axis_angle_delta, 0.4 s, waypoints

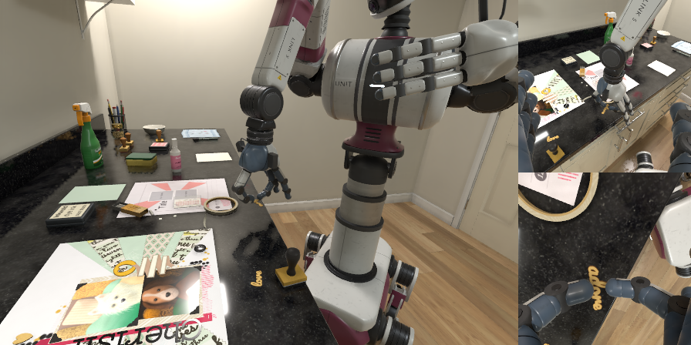R 434 -186 48, 0 0 -100, -94 34 -1, 10, tips 0 -19 129, 23 85 142, 0 9 131, -23 85 142. L 446 55 343, 7 -95 -29, -100 -7 -1, 126, tips 0 76 145, 23 -74 147, 0 -74 147, -23 -74 147. Camera 926 113 341, -80 -48 -36, -53 85 4

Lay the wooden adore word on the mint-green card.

right position: 0.9 -2.5 3.1; rotation: 0.16 -0.29 -0.94 10.7; gripper: 0.0; thumb: 0.0 0.4 -0.2; index: 0.0 -0.2 0.1; middle: 0.0 -0.6 -0.3; ring: 0.0 -0.2 0.1
left position: 0.0 0.0 0.0
